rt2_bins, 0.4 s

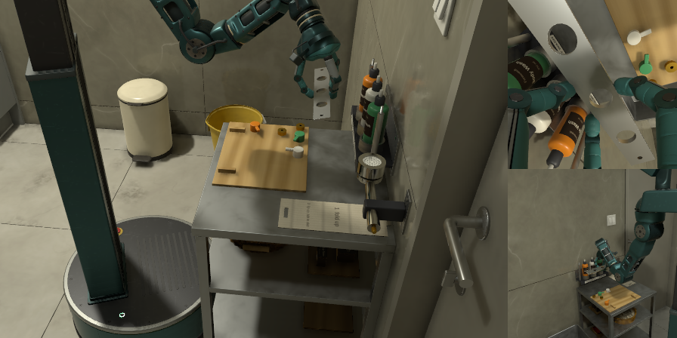R 505 -256 203, 23 -13 -96, -13 98 -16, 46, tips 0 -30 151, 31 18 153, -25 14 151. Base. Camera 53 -1251 773, 21 77 -60, 97 -26 1

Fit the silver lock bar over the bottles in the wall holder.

0 195 104 165 141 144 130 200 128 128 128 128 128 128 128 128 128 128 128 128
